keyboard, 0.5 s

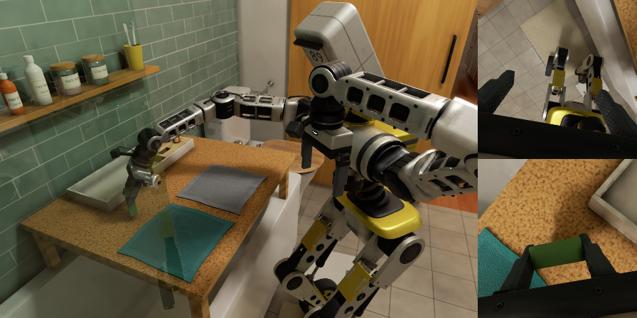R -391 604 856, -45 87 -23, -45 0 89, 58. L 160 374 581, 0 100 0, -35 0 94, 110. Base. Camera 689, -2 49 87, 100 4 0

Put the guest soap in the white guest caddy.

R> d7 r32 w101 e12 x8
